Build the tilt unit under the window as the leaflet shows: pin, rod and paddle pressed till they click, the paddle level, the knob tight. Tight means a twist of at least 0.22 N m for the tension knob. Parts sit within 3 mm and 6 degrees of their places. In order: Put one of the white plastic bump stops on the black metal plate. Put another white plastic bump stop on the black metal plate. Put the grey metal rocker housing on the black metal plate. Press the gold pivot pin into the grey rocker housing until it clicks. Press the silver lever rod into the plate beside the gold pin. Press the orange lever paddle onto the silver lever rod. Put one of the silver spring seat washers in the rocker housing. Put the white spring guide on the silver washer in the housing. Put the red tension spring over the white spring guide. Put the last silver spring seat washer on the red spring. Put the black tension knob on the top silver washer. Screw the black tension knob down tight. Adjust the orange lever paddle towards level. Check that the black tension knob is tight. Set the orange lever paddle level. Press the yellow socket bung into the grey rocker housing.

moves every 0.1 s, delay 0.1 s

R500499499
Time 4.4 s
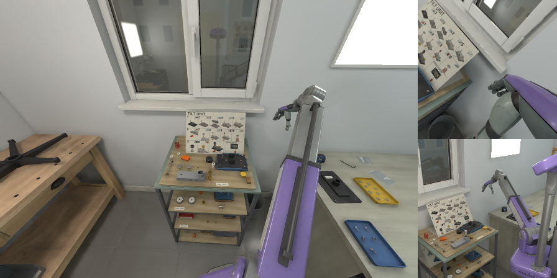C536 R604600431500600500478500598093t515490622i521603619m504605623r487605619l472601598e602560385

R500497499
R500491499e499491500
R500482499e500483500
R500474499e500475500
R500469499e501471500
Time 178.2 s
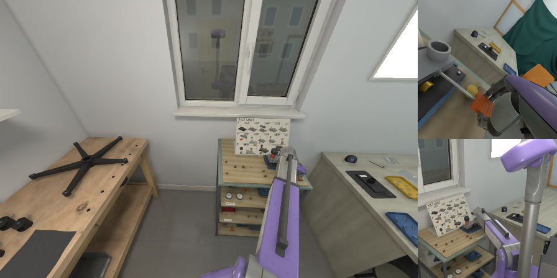C536 R641685403499600500600501493031t516527621i523573623m506573623r492529573l484530564e601633379

R494499499r500499496
R493499500
R493499500t500513496i499488499m500488497r500499496l500500498
R493499500
R493499500
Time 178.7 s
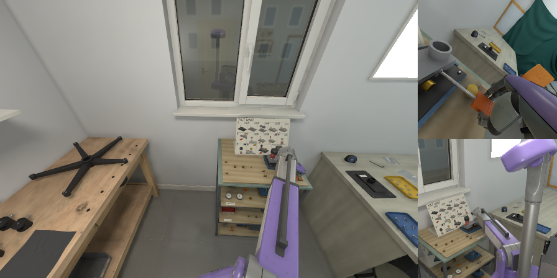C536 R639685403500600500600500493031t516529621i523575623m506576623r492528569l484530559e599633379

Rt500510497i499485498m500485496r500500497l500501499
Rt500509497
hold
Rr499501498
hold
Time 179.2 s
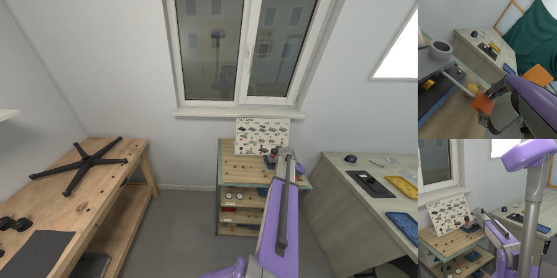C536 R639685403500600500600500493031t516530621i524576623m507577624r492528565l483531557e598633379

hold
Rr500501498
hold
hold
hold
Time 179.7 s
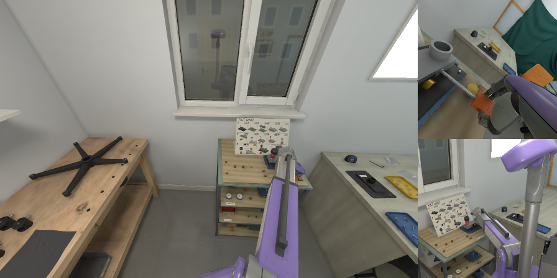C536 R639685403500600500600500493031t516530621i524576623m507577624r492529565l483531557e598633379

hold
hold
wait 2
R498499501
R500499502
R501499502
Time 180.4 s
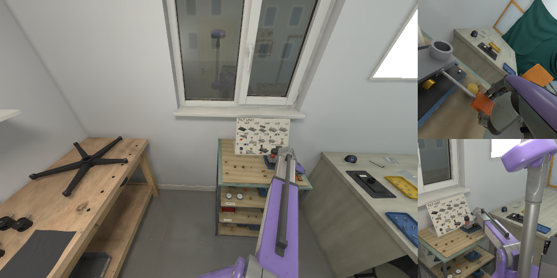C536 R639684403500600500600500493031t516530621i524576623m507576624r492529564l483531557e599633379

R502499502
Rt501513496i499489498m500488496
hold
hold
hold
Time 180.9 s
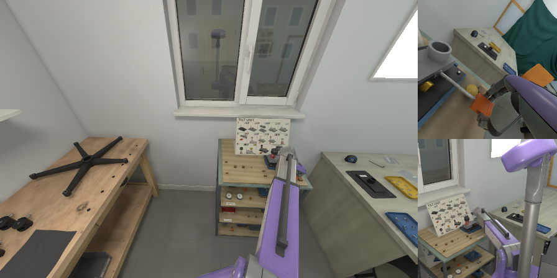C536 R640684403499600500600501493031t515526621i523572623m507572623r492529564l483531557e600633380

hold
hold
R499499501
hold
Rt502515496i500491499m499490497
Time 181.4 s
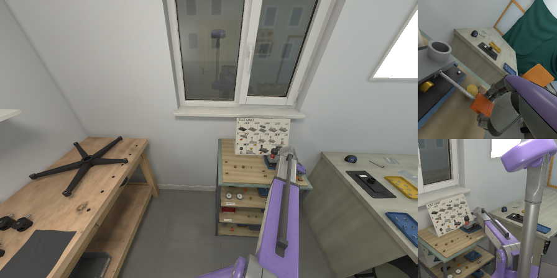C536 R640684403499600500600501493031t515526621i523572623m507572623r492529564l483531557e601633380

hold
hold
hold
hold
hold
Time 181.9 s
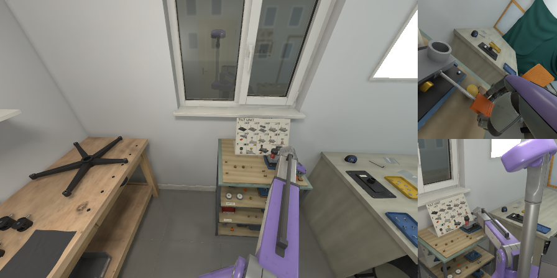C536 R640684403499600500600501493031t515526621i523572623m506572623r492529564l483531557e601633380

hold
hold
hold
hold
hold
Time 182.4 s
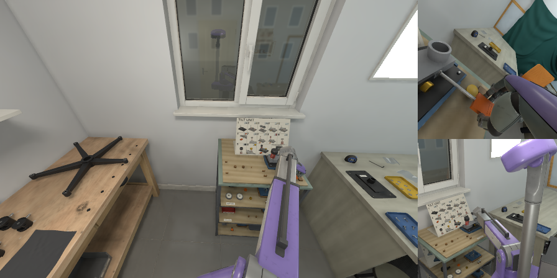C536 R640684403499600500600501493031t515526621i523572623m506572623r492529564l483531557e601633380

hold
hold
hold
hold
hold
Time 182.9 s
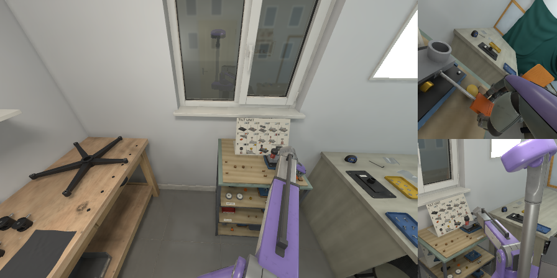C536 R640684403499600500600501493031t515526621i523572623m506572623r492529564l483531557e601633380

hold
hold
hold
Rt503516495i499491498
hold
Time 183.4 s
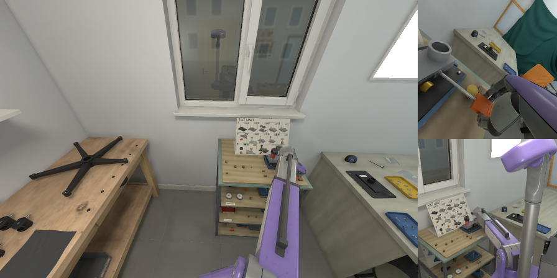C536 R640684403499600500600501493031t515526621i523572623m506572623r492529564l483531557e601633380

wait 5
R500499501
R501499501501500499500
hold
hold
hold
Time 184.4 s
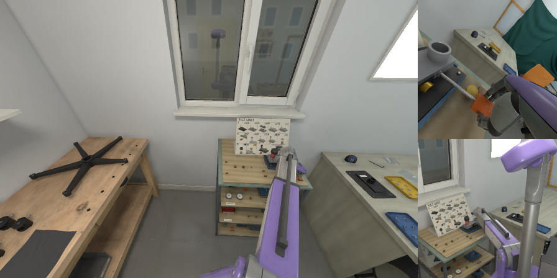C536 R641684403500600500600500493031t515526621i523572623m506572623r492529564l483531557e601633379

hold
hold
hold
hold
hold
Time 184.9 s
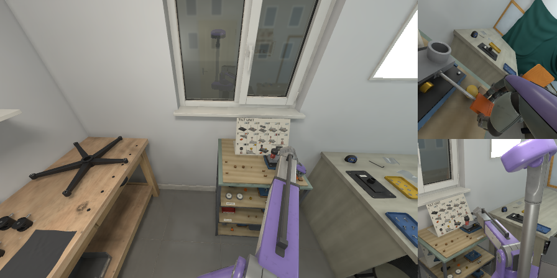C536 R641684403500600500600500493031t515526621i523572623m506572623r492529564l483531557e601633379

hold
hold
hold
hold
hold
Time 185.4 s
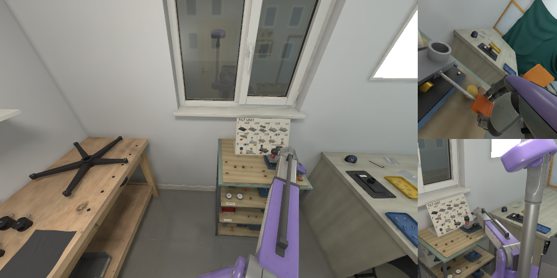C536 R641684403500600500600500493031t515526621i523572623m506572623r492529564l483531557e601633379

hold
hold
hold
hold
hold
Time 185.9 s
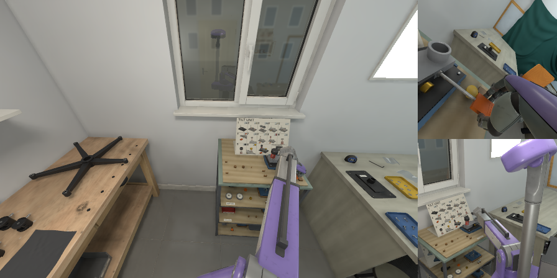C536 R641684403500600500600500493031t515526621i523572623m506572623r492529564l483531557e601633379

hold
hold
hold
hold
hold
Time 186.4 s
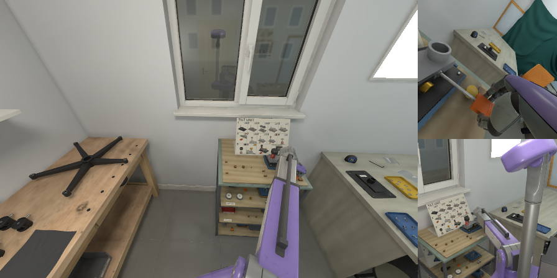C536 R641684403500600500600500493031t515526621i523572623m506572623r492529564l483531557e601633379

hold
hold
hold
hold
hold
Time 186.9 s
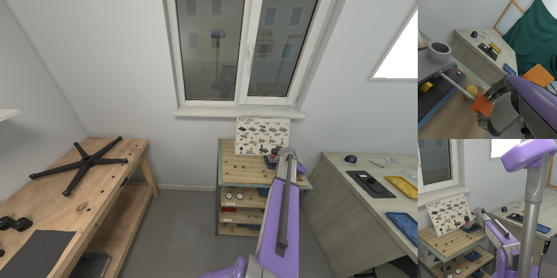C536 R641684403500600500600500493031t515526621i523572623m506572623r492529564l483531557e601633379

hold
hold
hold
hold
hold
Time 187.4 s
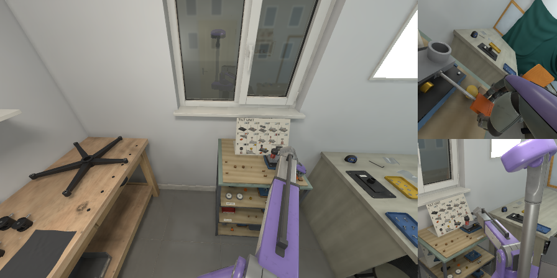C536 R641684403500600500600500493031t515526621i523572623m506572623r492529564l483531557e601633379

hold
hold
hold
hold
hold
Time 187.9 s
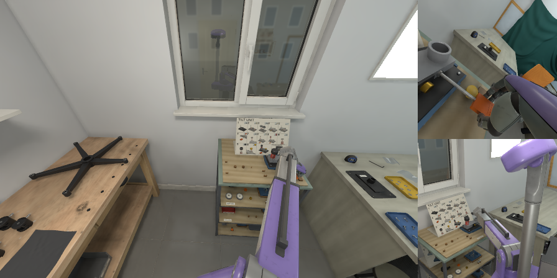C536 R641684403500600500600500493031t515526621i523572623m506572623r492529564l483531557e601633379

hold
hold
hold
hold
hold
hold
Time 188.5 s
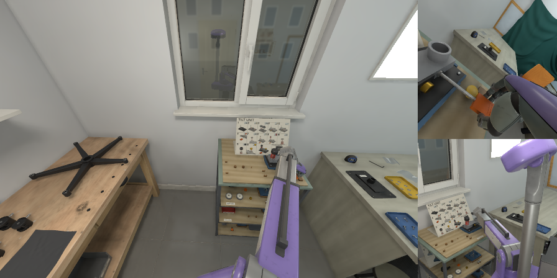C536 R641684403500600500600500493031t515526621i523572623m506572623r492529564l483531557e601633379

hold
hold
hold
hold
hold
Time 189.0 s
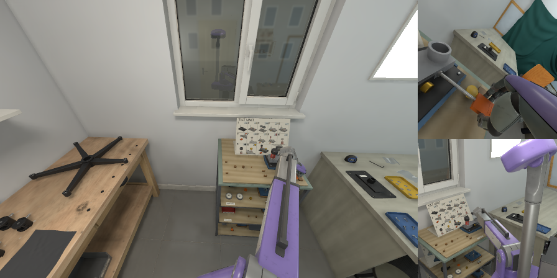C536 R641684403500600500600500493031t515526621i523572623m506572623r492529564l483531557e601633379

Rt502511497i499494499m500494498
Rt501503500i500499500m500499500r500500499
Rt500499500i500501500m500501500r500499500l500500499
Rr499500500l499500500
Rt500499500i500501500m500501500r500501500l500500501
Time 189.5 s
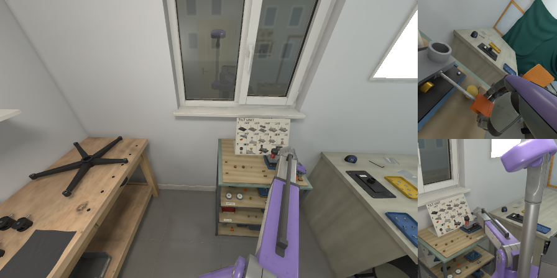C536 R641684403500600500600500493033t515525622i523573623m506573623r492529565l483531556e601633379

Ri500501500m500501500r500501500l500500501
Rt500496500i500504500m500504500l501500500
Rt500493500i500506500m500505500r500500504l500500502
R500499499t500493500r499501507l500499506
Ri501502500r499501506l500501510
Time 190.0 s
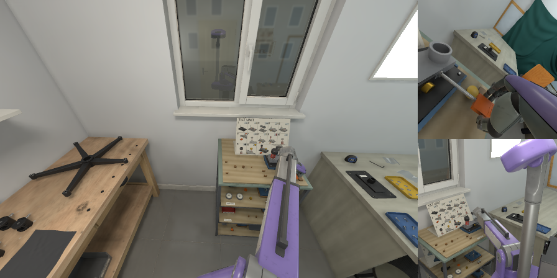C536 R641684404500600500600500493041t515521622i523577623m506577623r492529565l483531557e601633379

Rr499502508l500502508
Rr500501503l500501503
Rr500501503l500500505
Rr500500502l500500505
hold
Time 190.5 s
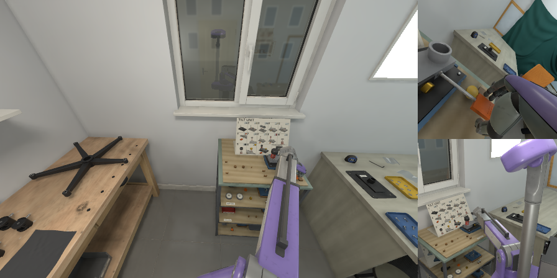C536 R641684403500600500600500493048t515517622i524579623m506579623r491531575l482532566e601633379

Rr500500502
R500497500
R500492500l500501501
R500485500500496500500
R500477500500484499500
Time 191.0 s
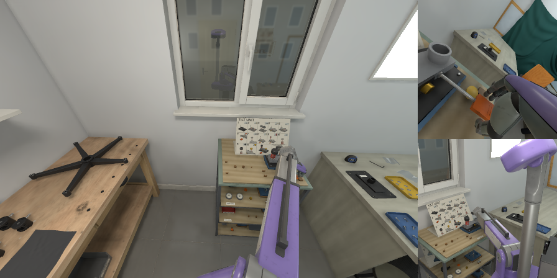C536 R641683404500600500600500493048t515516622i524579623m506579623r491531578l482532570e601632380

R501471501500471498500
R502471502500463497500
R505474505501460496500
R508482509502460497500
R512490512503460497500
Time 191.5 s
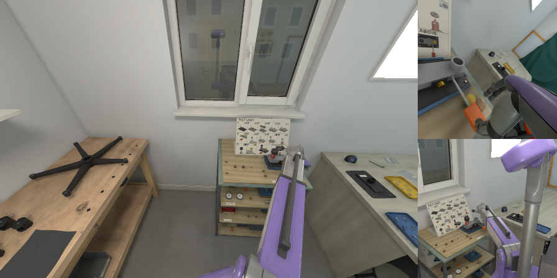C536 R642672405503600500593497537048t515516622i524579623m506579623r491531578l482532570e603623370

R513500513503460498500
R513508512503460498500
R510515510504459498500
R508519507504459499500
R506524505504460499500
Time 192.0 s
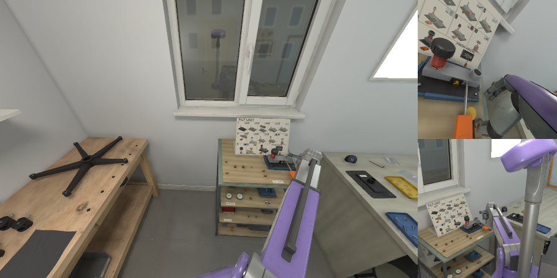C536 R647672411505600507549492587048t515516622i524579623m506579623r491531578l482532570e618624362

R505525503504461500500
R503525501504466501500
R501521500503474501500
R500513500502485501500
hold
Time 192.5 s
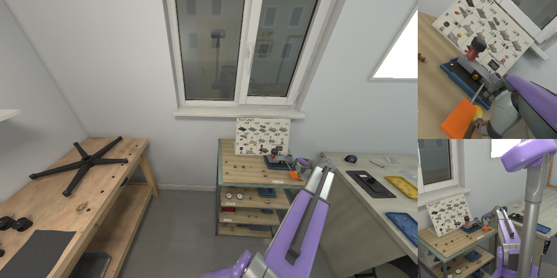C536 R649684413500599513493487599048t515516622i524579623m506579623r491531578l482532570e637635361

hold
R499500499
hold
hold
hold
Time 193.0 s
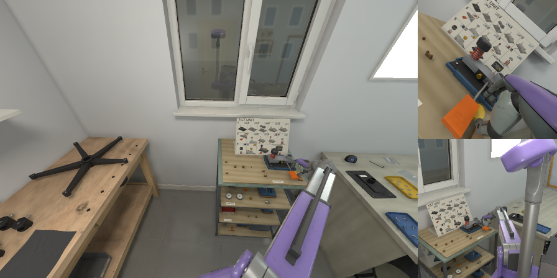C536 R649685413499599514488486598048t515516622i524579623m506579623r491531578l482532570e639637361

hold
hold
hold
hold
hold
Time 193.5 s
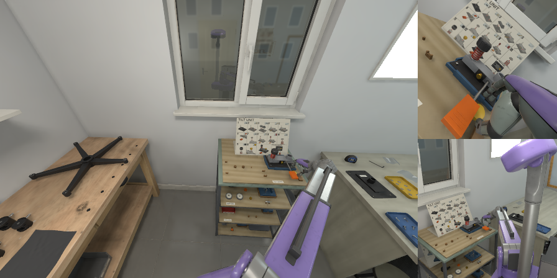C536 R649685413498599514488486598048t515516622i524579623m506579623r491531578l482532570e639637361

hold
hold
hold
hold
hold
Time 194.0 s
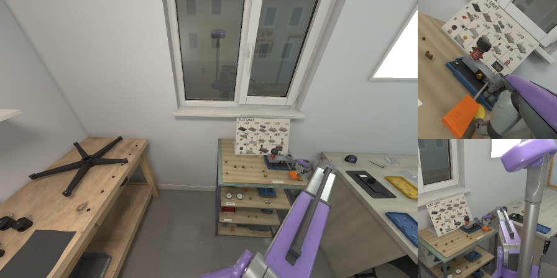C536 R649685413498599514488486598048t515516622i524579623m506579623r491531578l482532570e639637361

hold
hold
hold
hold
hold
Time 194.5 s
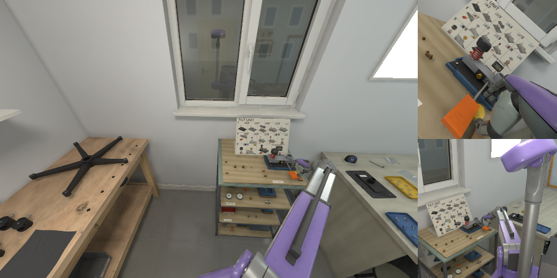C536 R649685413498599514488486598048t515516622i524579623m506579623r491531578l482532570e639637361

hold
hold
hold
hold
hold
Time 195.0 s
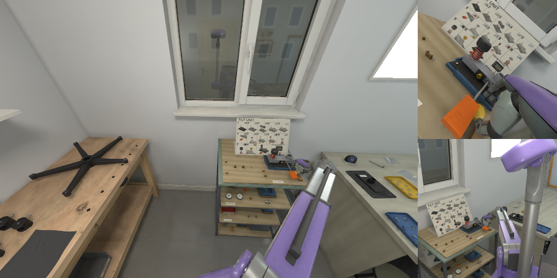C536 R649685413498599514488486598048t515516622i524579623m506579623r491531578l482532570e639637361

hold
hold
hold
hold
hold
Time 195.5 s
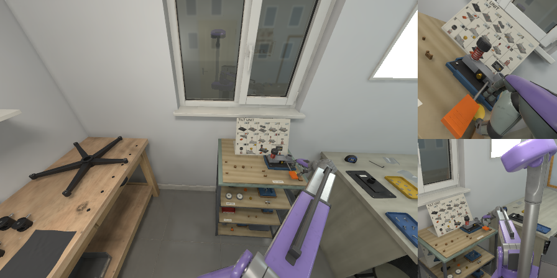C536 R649685413498599514488486598048t515516622i524579623m506579623r491531578l482532570e639637361

hold
hold
hold
hold
hold
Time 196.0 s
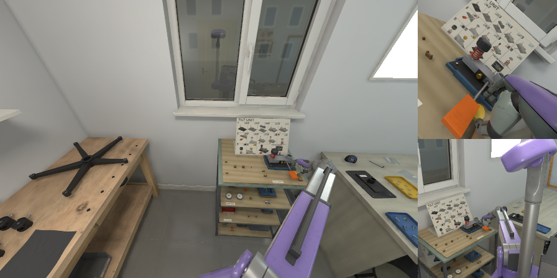C536 R649685413498599514488486598048t515516622i524579623m506579623r491531579l482532570e639637361

hold
hold
hold
hold
hold
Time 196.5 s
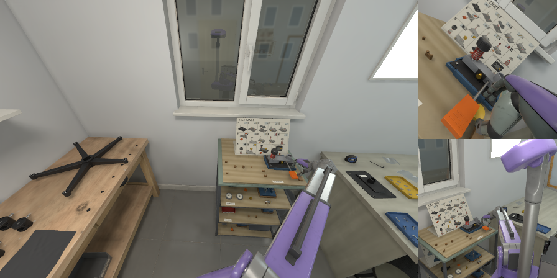C536 R649685413498599514488486598048t515516622i524579623m506579623r491531578l482532570e639637361

R499497500t500499500
R497489502499502500500t500495500i500504500m500504500
R493479506499504500500i500505500m500505500
R484468515497507499500
R474461524496511499500
R466458533495514500500
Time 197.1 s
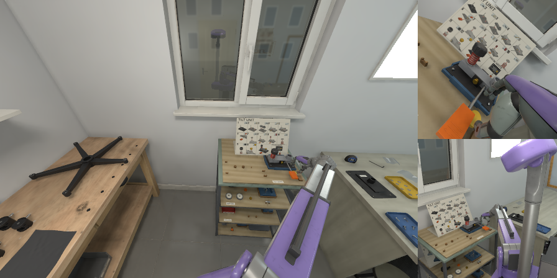C536 R646678415499599512493488599057t515512622i524584623m506584623r491531578l482532570e635631364

R462459537495516500500
R460462539495517501500
R459465539495517501500
R462473537496514501500
R468484532497511500500
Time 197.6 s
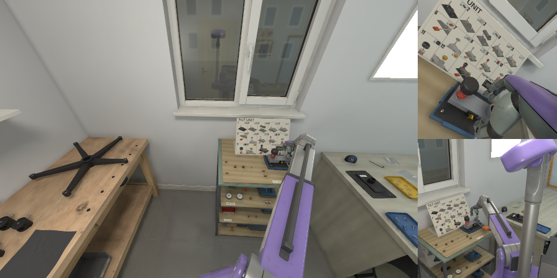C536 R629660432500600503519497598058t515512622i524584623m506584623r491531578l482532570e614613381

R478499521498507500500
R487508512499504500500
R494508504500502501500
hold
hold
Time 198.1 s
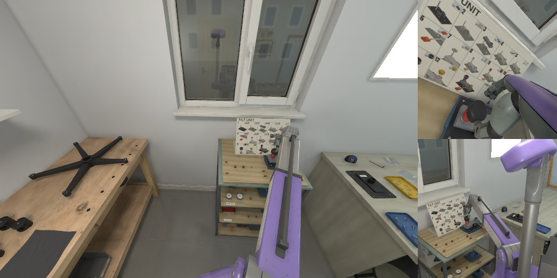C536 R619659442500600500530500595058t515512622i524584623m506584623r491531578l482532570e603611392

hold
R500500499
hold
R501500499
hold
hold
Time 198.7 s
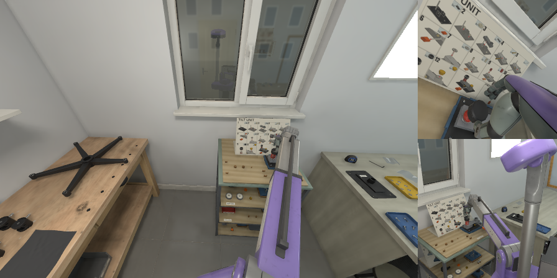C536 R619659442500600500531500595058t515512622i524584623m506584623r491531578l482532570e603611392

hold
R499506499
R499512499500500499500
R499515499
R500512499
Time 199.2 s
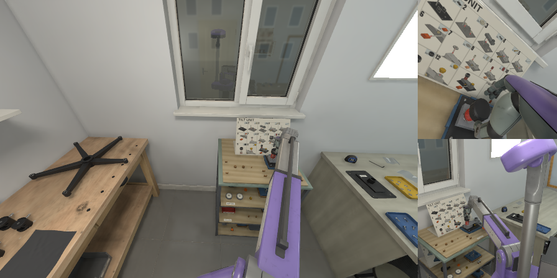C536 R619662442500600500530500595058t515512622i524584623m506584623r491531578l482532570e603613392

R500509499
R500507499
hold
hold
hold
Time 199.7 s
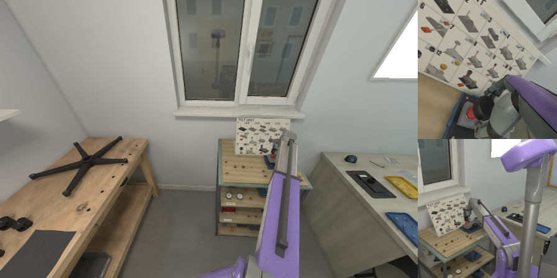C536 R619666442500600500530500595058t515512622i524584623m506584623r491531578l482532570e603617392

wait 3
R500498500
hold
hold
R499499499
hold
Rt500501500i500497500m500498500
R500500499t500504500i500494500m500495500
R500500499501500501500i500494500
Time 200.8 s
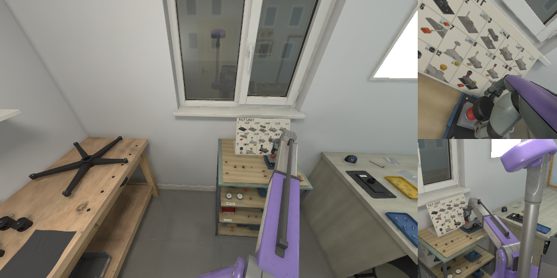C536 R619666442500600500531500595056t515512622i524583623m506583623r491531578l482532570e603617392

Rt500504500i500494500m500495500
Ri500495500m501495500
R499499499i500495500m501495500
Rt500502500i500496500m500495500
Rt500502500i500495500m500495500
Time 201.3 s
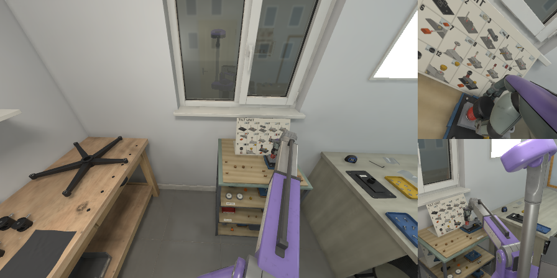C536 R619666442500600501531500595044t515517622i524575623m507576623r491531578l482532570e603617392

R500499499500499500500t500503500i500501500m500499500
R500499499500494500500t500504500
R500499498500489500500t500506499i499496500m500495499r500500499
R500499499500486500500t501520495i499487498m499487496r500499496l501499497
R500499499500485500500t502532489i498480496m499480493
R500499499500485500500t502536486i498479495m499479492r500499496l502499496
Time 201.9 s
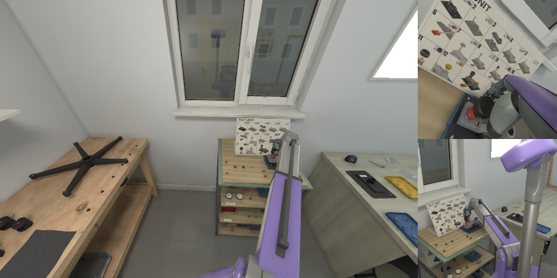C536 R619666442500600500519500598040t516519622i524574623m506574623r491531578l482532570e606617391

R499499499500486500500t501537485i498479495m500479492r500499496l502500496
R499499499500490500500t499536486m500480493r500499496l502500496
Rt498536486r500499496l501499496
Rt497536486r500499496l501499496
hold
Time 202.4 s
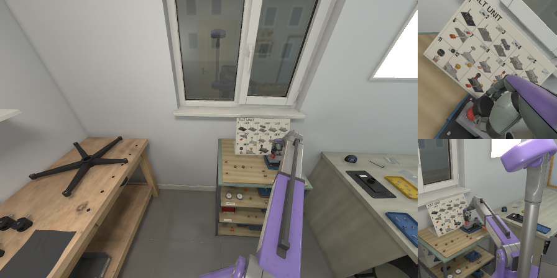C536 R619666442500600500501500600037t519520622i524573623m505572623r492530572l483531563e610617392

Rr500499496l501500497
R499499499500503500500t497536485r500499496
R499499499500508500500
R500499499500512500500t497536485r500500496l500500498
R500499499500514500500
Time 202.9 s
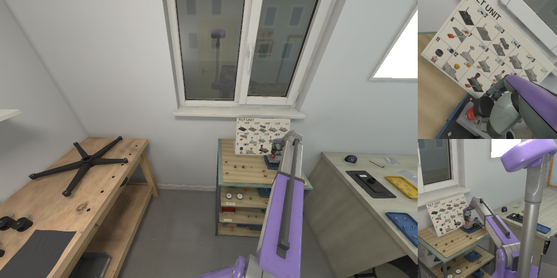C536 R619666442500600500506500600037t517520622i524572623m505572623r492528568l484530559e609617392

R500499499500514500500
R500499499500514500500t501536486m500479492r500500497l500501500
R501499498500511499500
R501499498500507499500t505536486i497482496
hold
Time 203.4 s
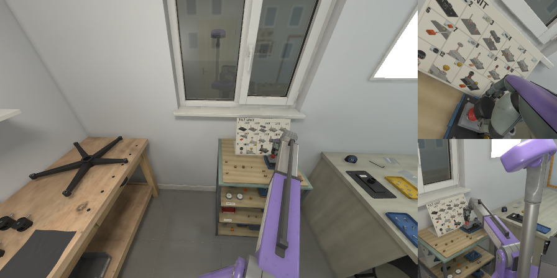C537 R620667440500600500528500596037t510520621i525571623m507573623r492528565l483531556e605618390

Rt508536486
hold
hold
R502499498500503500500t509536486
R502499498500505500500
